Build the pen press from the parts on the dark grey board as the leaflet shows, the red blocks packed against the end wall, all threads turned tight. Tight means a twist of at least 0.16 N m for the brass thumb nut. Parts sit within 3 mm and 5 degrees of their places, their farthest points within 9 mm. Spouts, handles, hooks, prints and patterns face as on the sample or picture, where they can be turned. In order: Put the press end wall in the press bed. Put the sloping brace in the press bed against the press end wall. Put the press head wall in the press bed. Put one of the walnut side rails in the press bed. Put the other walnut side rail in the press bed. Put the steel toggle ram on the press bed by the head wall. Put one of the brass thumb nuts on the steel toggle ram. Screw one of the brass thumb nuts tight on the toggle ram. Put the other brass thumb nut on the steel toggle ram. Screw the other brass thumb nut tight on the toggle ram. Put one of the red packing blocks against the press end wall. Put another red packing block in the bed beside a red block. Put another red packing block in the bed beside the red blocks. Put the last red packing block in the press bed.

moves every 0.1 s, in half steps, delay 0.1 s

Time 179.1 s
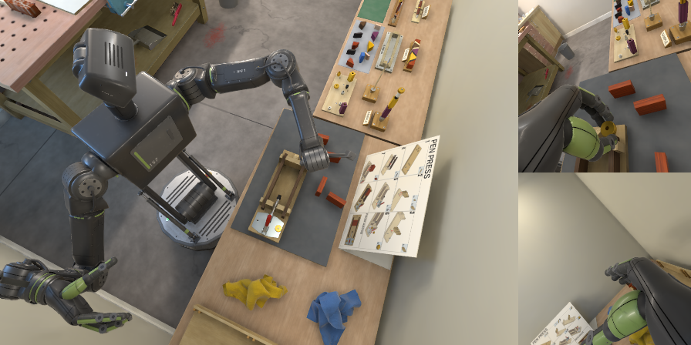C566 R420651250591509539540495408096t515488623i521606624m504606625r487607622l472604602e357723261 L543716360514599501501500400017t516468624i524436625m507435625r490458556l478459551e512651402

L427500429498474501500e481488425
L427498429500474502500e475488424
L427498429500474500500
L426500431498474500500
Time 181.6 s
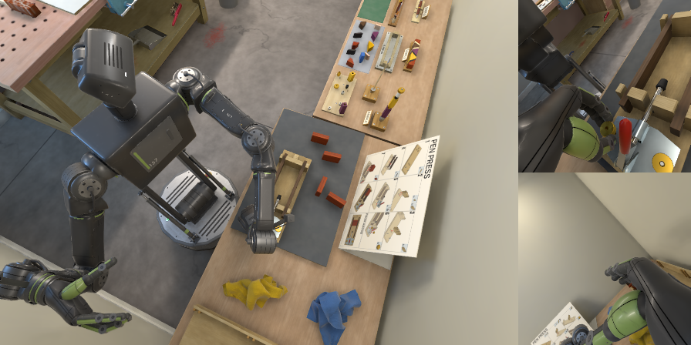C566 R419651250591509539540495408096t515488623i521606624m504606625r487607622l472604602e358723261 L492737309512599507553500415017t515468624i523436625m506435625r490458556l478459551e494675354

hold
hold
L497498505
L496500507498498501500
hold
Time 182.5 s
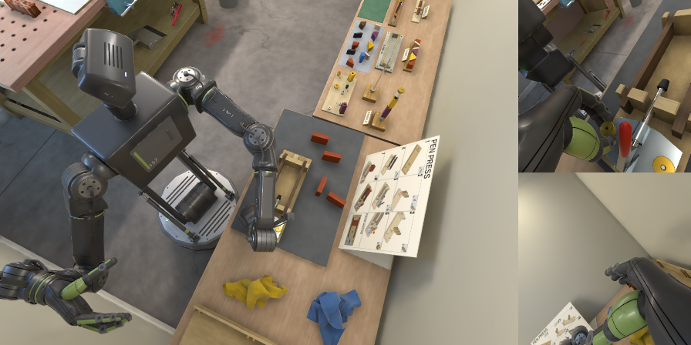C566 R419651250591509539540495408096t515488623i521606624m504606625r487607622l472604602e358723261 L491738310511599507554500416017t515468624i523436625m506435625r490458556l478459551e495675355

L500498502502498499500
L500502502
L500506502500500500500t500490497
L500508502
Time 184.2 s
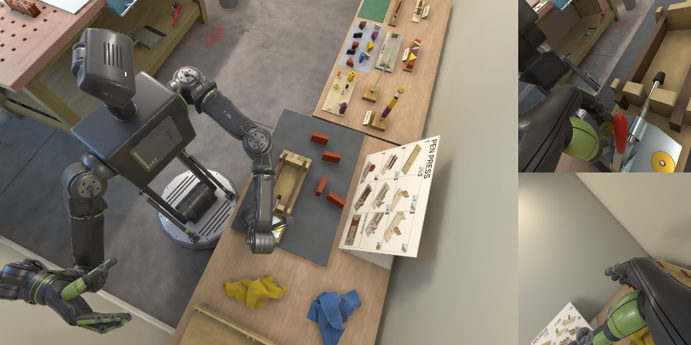C566 R419651250591509539540495408096t515488623i521606624m504606625r487607622l472604602e358723261 L492742310512599506545500411018t513468624i523436625m507435625r490458556l478459551e493679354

L499496506500580500500e505486505
L499498506500580500500e507474504
L499498506500574500500e502456500
L499496504500544500500
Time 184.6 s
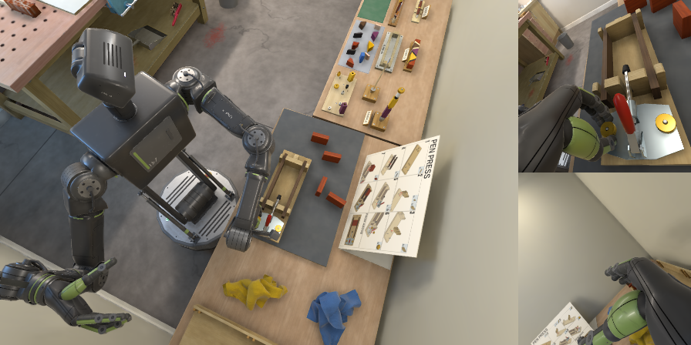C566 R419651250591509539540495408096t515488623i521606624m504606625r487607622l472604602e358723261 L491742310513599498487500401018t515469625i523437625m507436625r490458556l478459551e494675355

L499496504502516500500t501488497m499503499
hold
hold
L499498504t501491498i500505499m500502499
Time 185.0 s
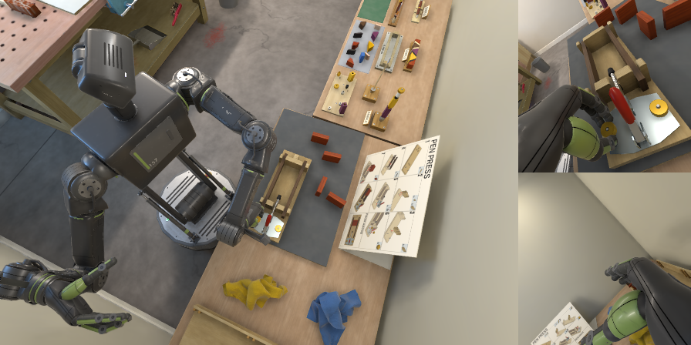C566 R419651250591509539540495408096t515488623i521606624m504606625r487607622l472604602e358723261 L491742310513599496466501406018t515469625i523437625m506436625r490458556l478459551e494671355

L499500504498492500500t500497500i500502500m500501500
L500498502498464500500t500501500i500499500m500499500e497524495
L500496500500436500500t500503500i499497500m500497500e495548497
L500498500500422500500t501503500i499496500m500496500
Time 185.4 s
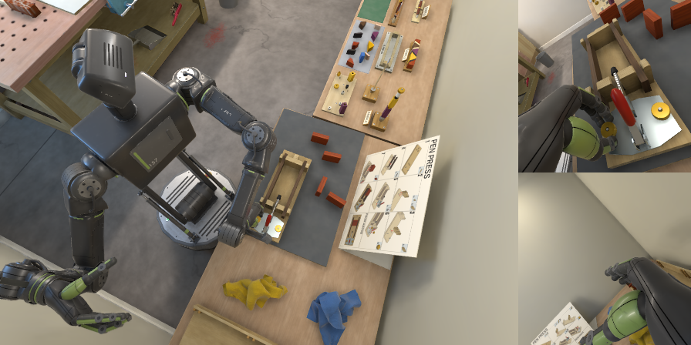C566 R419651250591509539540495408096t515488623i521606624m504606625r487607622l472604602e358723261 L491742310514599497478500403020t515470625i524436625m506435625r490458556l478459551e494673355

L500500502500420500500i500497500m500498500
L500500502498422500500t500503500i501500500r500501502l500501501
L501500502498426500500i501500500r500501504l500501503
L498500508500454500500t500501499r500501503e506498510
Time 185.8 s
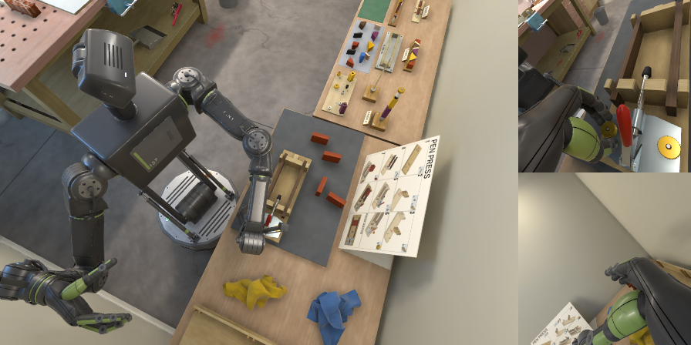C566 R419651250591509539540495408096t515488623i521606624m504606625r487607622l472604602e358723261 L491742310512599505536500407026t515473625i523433625m506432625r490458557l478459551e494680354

L493500513500484500500r500501506l501501505e507488506
L487498509e503486503
L483498504r500501504l501501504e499490498
L481498504t499496499r500500502l500500502e498492500
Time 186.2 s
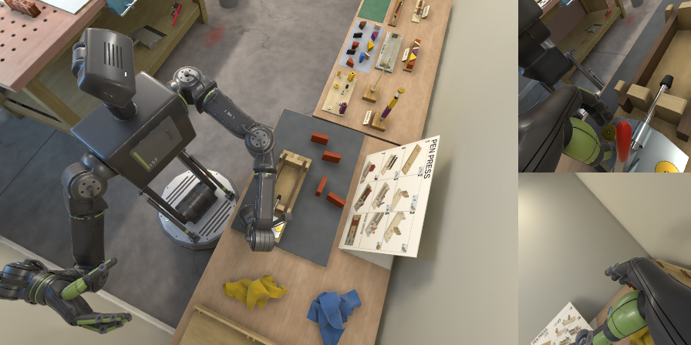C566 R419651250591509539540495408096t515488623i521606624m504606625r487607622l472604602e358723261 L490742311511599508554500416030t515478625i524433625m506432625r490460563l479461557e495679356

L480498507t499494499e500492500
L483498512e503490505
L486498515500500500500t501492499e505494505
Le503498505
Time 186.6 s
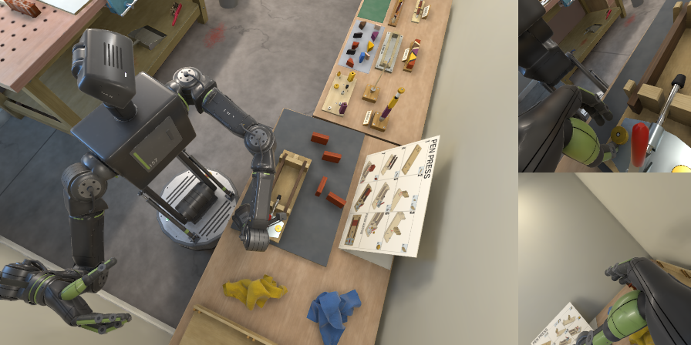C566 R419651250591509539540495408096t515488623i521606624m504606625r487607622l472604602e358723261 L486742312511599508554500416030t513478624i524433625m506432625r490460565l479461559e495677356

Lt503493499
Lt504494500
hold
Lt504496500
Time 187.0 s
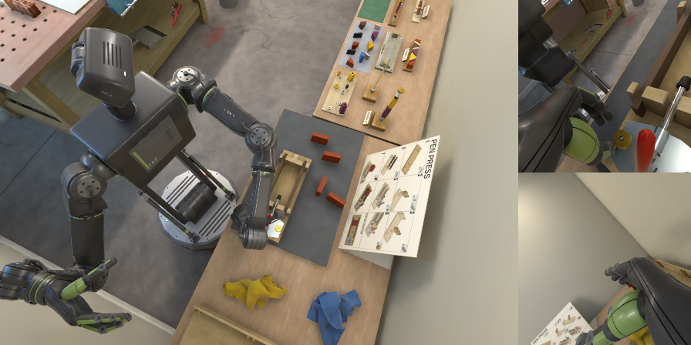C566 R419651250591509539540495408096t515488623i521606624m504606625r487607622l472604602e358723261 L485742313511599507554500416025t513473624i524433625m506432625r490460565l479461559e496676357

Lt505498500
Lt505499500
Lt505500500
L502498509t505500500
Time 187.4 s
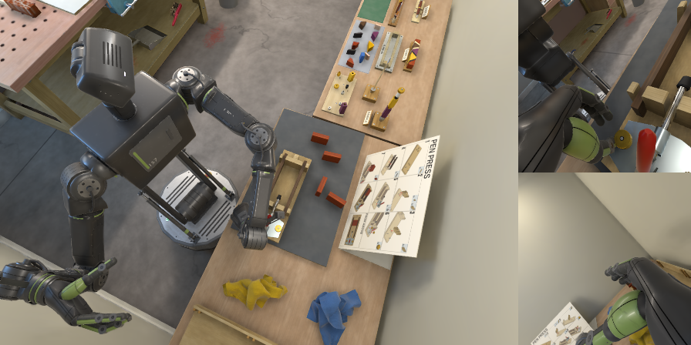C566 R419651250591509539540495408096t515488623i521606624m504606625r487607622l472604602e358723261 L485742313511599507554500416024t513471624i524433625m506432625r490460565l479461559e496676357

L500498518t505501500
L500498525500500498500t506500500
L506498526t506500500
L513498522
